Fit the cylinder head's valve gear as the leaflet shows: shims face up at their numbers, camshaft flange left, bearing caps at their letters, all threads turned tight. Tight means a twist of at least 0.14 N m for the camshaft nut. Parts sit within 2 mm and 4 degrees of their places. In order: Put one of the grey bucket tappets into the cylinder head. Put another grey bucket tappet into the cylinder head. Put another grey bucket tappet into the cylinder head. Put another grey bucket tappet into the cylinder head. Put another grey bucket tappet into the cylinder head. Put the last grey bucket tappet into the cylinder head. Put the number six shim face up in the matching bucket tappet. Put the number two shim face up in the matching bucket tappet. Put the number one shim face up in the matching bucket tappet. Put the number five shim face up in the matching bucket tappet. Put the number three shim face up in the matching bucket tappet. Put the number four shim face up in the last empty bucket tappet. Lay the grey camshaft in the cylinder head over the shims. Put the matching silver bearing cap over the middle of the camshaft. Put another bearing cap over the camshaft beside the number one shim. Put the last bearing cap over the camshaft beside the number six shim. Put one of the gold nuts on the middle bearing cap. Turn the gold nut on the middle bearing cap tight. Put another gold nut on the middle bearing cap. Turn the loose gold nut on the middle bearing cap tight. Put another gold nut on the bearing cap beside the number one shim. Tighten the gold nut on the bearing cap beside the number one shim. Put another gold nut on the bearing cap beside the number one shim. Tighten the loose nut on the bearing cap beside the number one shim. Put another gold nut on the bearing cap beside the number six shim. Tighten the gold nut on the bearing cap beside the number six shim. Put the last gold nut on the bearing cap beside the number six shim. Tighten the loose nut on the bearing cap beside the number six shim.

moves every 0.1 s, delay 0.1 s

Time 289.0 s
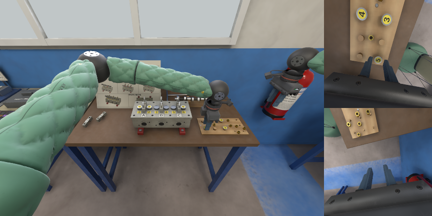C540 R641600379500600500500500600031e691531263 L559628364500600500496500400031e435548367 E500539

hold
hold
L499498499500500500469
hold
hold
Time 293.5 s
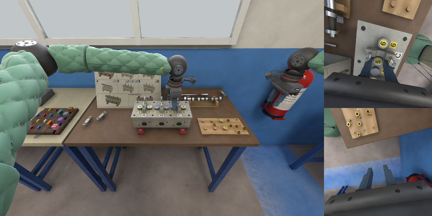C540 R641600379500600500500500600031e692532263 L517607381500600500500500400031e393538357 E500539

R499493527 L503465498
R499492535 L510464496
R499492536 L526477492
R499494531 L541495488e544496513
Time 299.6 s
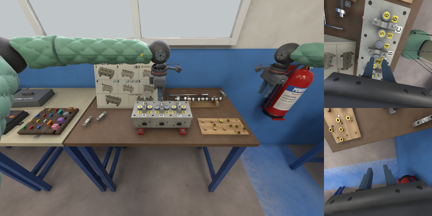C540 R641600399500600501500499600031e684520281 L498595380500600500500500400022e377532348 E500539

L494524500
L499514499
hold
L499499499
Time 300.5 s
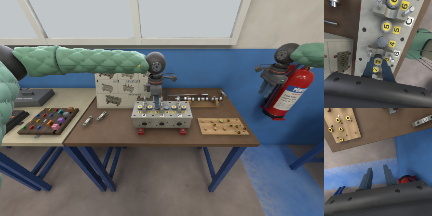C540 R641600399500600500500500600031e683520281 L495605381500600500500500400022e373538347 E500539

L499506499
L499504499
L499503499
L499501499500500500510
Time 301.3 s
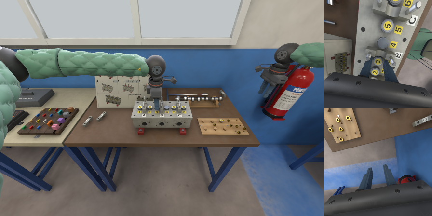C540 R641600399500600500500500600031e683520281 L495608381500600500500500400031e373540348 E500539

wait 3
R499493499 L499488499e503494501
R499490499 L500476499
R499495498 L506463498
R499503498 L515459498
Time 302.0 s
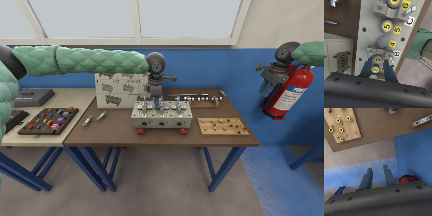C540 R641599399500600500500500600031e683520280 L495604381500600500500500400031e373537347 E500539

R500505499 L531469498
L545482498e544490520
L552496497e551495522
L553502496
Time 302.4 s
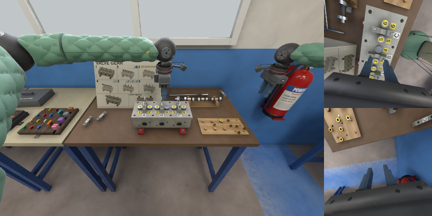C540 R641600399500600500500500600031e684520281 L507591381500600500500500400031e384530352 E500539

L553508496
L552511497
L552515496
L551518497e553510514
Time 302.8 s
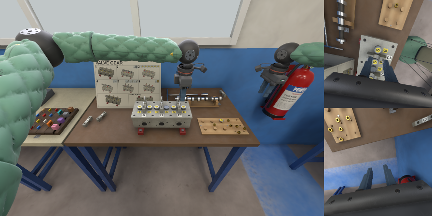C540 R641600399500600500500500600031e683520281 L529594380499600500500500400031e405530359 E500539

L551520497e554512512
L550521497
L549522497
L550522497
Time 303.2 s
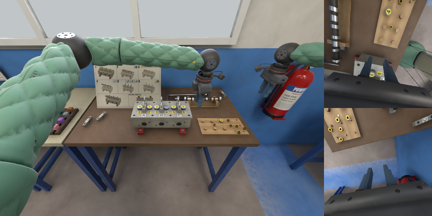C540 R641600399500600500500500600031e683520281 L550603379499600499500499400031e425534364 E500539

L548522497
L548522497
L548521497
L545520497
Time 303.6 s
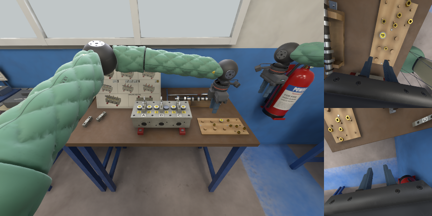C540 R641600399500600500500500600031e683520281 L571613378499600499500499400031e446540366 E500539

L530519498
L514517499
L503510500
L499503500
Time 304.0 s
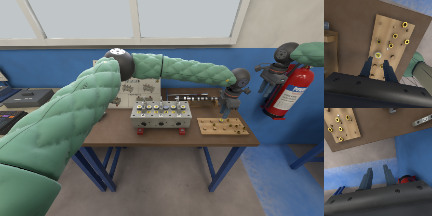C540 R640600399500600500500500600031e682520281 L585622378499600500500500400031e459546365 E500539

L499499499
hold
hold
hold
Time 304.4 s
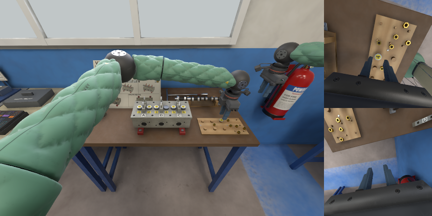C540 R640600399500600500500500600031e682520281 L585623378500600500500500400031e460547365 E500539

hold
hold
hold
L499506499
L499513499
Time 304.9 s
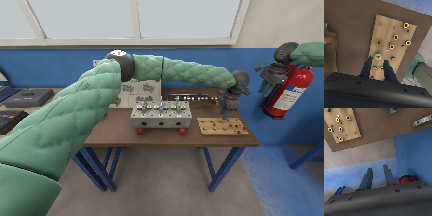C540 R640600399500600500500500600031e682520281 L585623378500600500500500400031e460547365 E500539

L499516499
L499514499
L500509499
hold
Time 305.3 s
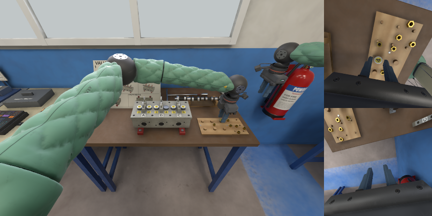C540 R640600399500600500500500600031e682520281 L585629378500600500500500400031e460551365 E500539

hold
L499498498500500500469
hold
L499499499
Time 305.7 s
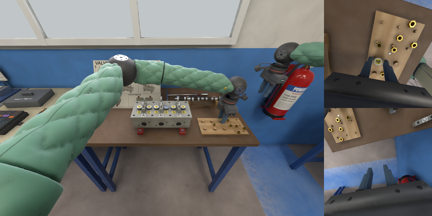C540 R640600399500600500500500600031e682520281 L585630378500600500500500400025e461551365 E500539

hold
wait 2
R499494499 L495489499
R499491498 L488479500
R499495498 L473472501
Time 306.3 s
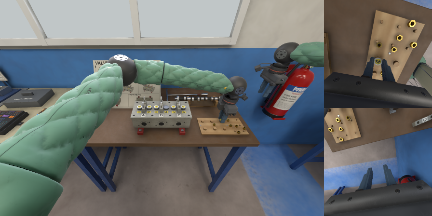C540 R640600399500600500500500600031e682520281 L585629378500600500500500400022e460550365 E500539

R499501498 L458470501
R498503499 L450469501e457484502
L448468501500500500500e455482500
L449469501
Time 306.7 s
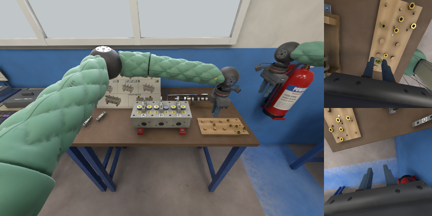C540 R640600398500600500500500600031e682520281 L570618378500600500500500400022e444543366 E500539

L448468502
R500499499 L450469501
L449468501
L448468501
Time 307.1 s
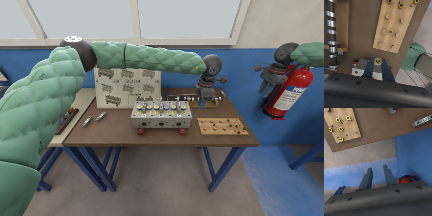C540 R641600399500600500500500600031e683520281 L549605379501600501500501400022e424535364 E500539

L448470502
L446479502e457494488
L444490502e454498486
L447507501
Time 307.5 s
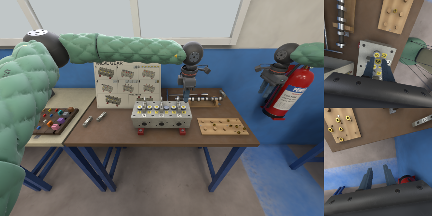C540 R641601399500600500500500600031e683520281 L528594380500600500500500400022e403530359 E500539

L451521501
L468526501
L483522500
L494514499
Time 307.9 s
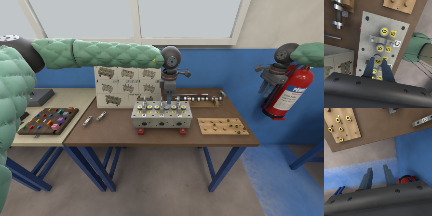C540 R641600399500600500500500600031e684520281 L510600381500600500500500400022e386534353 E500539

hold
L499499499
hold
hold
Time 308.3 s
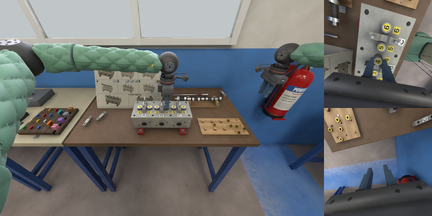C540 R641601399500600500500500600031e683520281 L508605381500600500500500400022e385536353 E500539

hold
hold
hold
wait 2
R500498498
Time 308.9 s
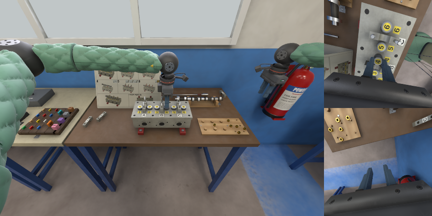C540 R641600399500600500500500600031e683520281 L508605381500600500500500400022e385536353 E500539

hold
hold
hold
L499502499
L499506498
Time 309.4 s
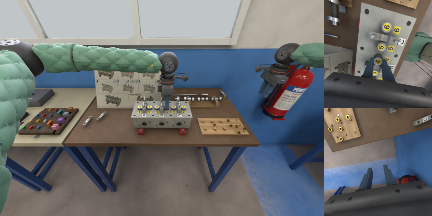C540 R641600399500600500500500600031e683520280 L508605381500600500500500400022e385536353 E500539

L499507498
L499505499
hold
L499500499500500500510
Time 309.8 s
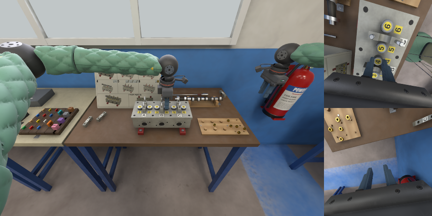C540 R641600399500600500500500600031e683520280 L508608381500600500500500400022e385538353 E500539

L499499499500500500509
hold
hold
hold
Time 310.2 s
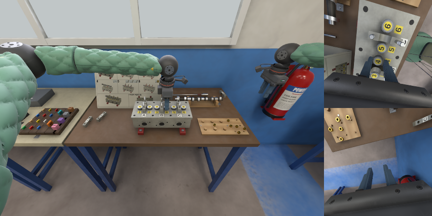C540 R641600399500600500500500600031e683520280 L508608381500600500500500400031e385538353 E500539

hold
L502489501501500500515
L506478504502500500500e511489503
L518468511505500500500e521482506
L529466519509500500500e532479509
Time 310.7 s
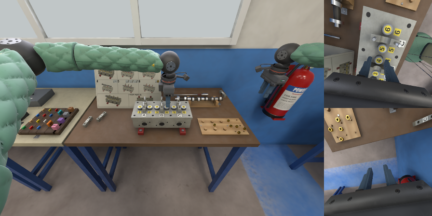C540 R642600398500600500500500600031e684520280 L510602382500600502500502400045e386536353 E500539

L539471525511500500500
R499498499 L543478529512500500500
L544495529513500500500
L543510529513500499500
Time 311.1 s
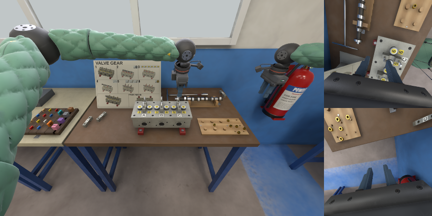C540 R641601399500600500500500600031e683520281 L526592393499599517500517401046e400527357 E500539

L542521528513500499500
L541526528512499500500
L540528527512499500500
L540528526512500499500e550516509
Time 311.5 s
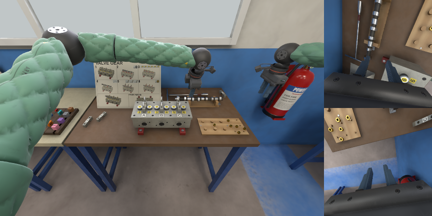C540 R641600398500600500500500600031e683520280 L544601406499594533501533406046e419529362 E500539

L540527526513500499500
L537525524512500499500
L526524516508500500500
L513520508505500500500
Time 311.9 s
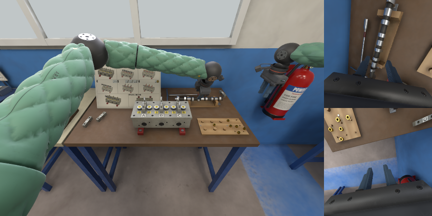C540 R641601398500600500500500600031e683520280 L560613416499588548501548412046e437534365 E500539

L503512503
hold
hold
L499499499
